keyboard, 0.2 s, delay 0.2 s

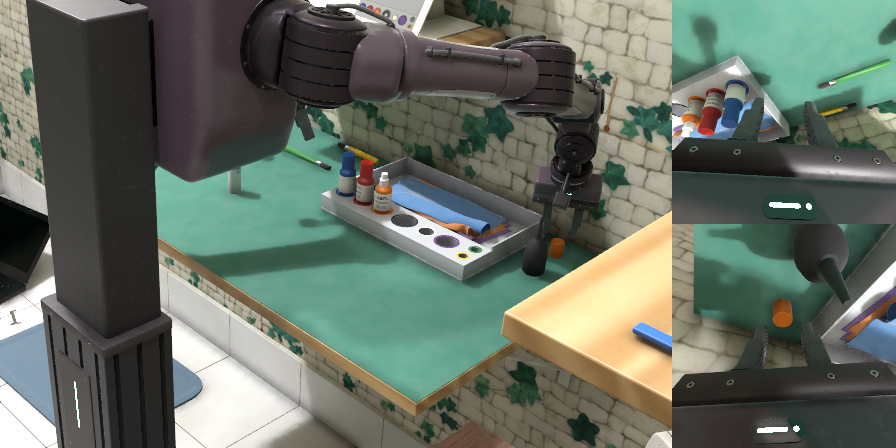R 441 794 1491, 8 96 28, -96 0 26, 38. L -27 706 1693, 32 93 19, -29 -9 95, 45. Base. Camera 852, 2 48 88, 100 -5 0

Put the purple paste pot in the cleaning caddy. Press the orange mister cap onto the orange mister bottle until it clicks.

L> a9 w32 i5 q4 j2
